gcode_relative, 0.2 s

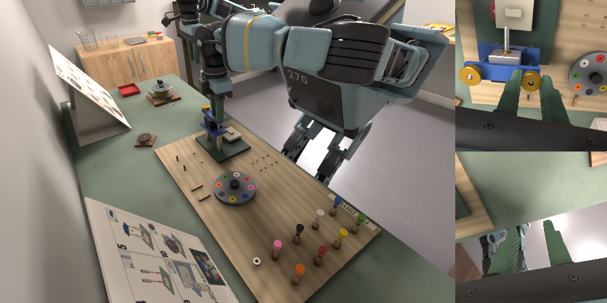R 402 -310 232, 0 0 -100, -7 -100 0, 32. L 496 -10 165, 1 0 -100, 14 99 0, 24. Base. Camera 800 510 522, -42 -65 -64, -83 56 -3

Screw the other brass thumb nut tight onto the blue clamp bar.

T2 G91 G1 X0.3 Y0.0 Z-0.1 A0.1 B0.5 C-25.0 S0.2
